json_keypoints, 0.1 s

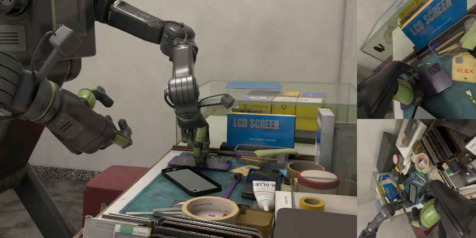R 404 -363 223, 0 100 0, 58 0 -82, 13, tips 18 27 107, 18 67 108, 6 44 74, -10 40 66, -21 39 60. L 441 40 26, 1 0 -100, 4 -100 0, 25, tips 15 -27 123, 24 -69 125, 6 -66 124, -10 -40 65, -21 -39 58. Base. Camera 694 -947 349, -29 93 -21, 95 30 -1
{"right": {"points": [403.9, -482.7, 223.2, 394.1, -362.7, 236.7, 413.4, -362.7, 209.5], "thumb": [17.5, 27.0, 106.7], "index": [17.6, 66.9, 107.8], "middle": [6.5, 43.8, 74.2], "ring": [-10.2, 40.0, 66.0], "little": [-21.2, 39.4, 59.8]}, "left": {"points": [439.3, 39.8, 146.0, 441.7, 17.2, 26.1, 439.7, 62.2, 26.0], "thumb": [14.5, -27.2, 123.4], "index": [23.6, -68.6, 124.7], "middle": [6.4, -65.9, 124.0], "ring": [-9.9, -40.3, 64.8], "little": [-21.3, -39.0, 58.5]}, "base": [0.0, 0.0, 0.000]}

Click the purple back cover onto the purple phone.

{"right": {"points": [404.6, -482.6, 222.9, 394.8, -362.6, 236.4, 414.1, -362.6, 209.2], "thumb": [17.6, 26.2, 107.1], "index": [17.8, 67.3, 107.9], "middle": [5.7, 44.0, 73.5], "ring": [-10.3, 40.3, 65.4], "little": [-21.0, 39.6, 59.7]}, "left": {"points": [438.8, 40.5, 135.8, 439.8, 28.8, 15.7, 438.8, 52.8, 15.8], "thumb": [16.7, -41.9, 119.6], "index": [22.4, -60.5, 122.8], "middle": [6.4, -61.1, 122.5], "ring": [-9.9, -40.3, 61.8], "little": [-20.5, -39.0, 56.3]}, "base": [0.1, -0.1, 0.000]}
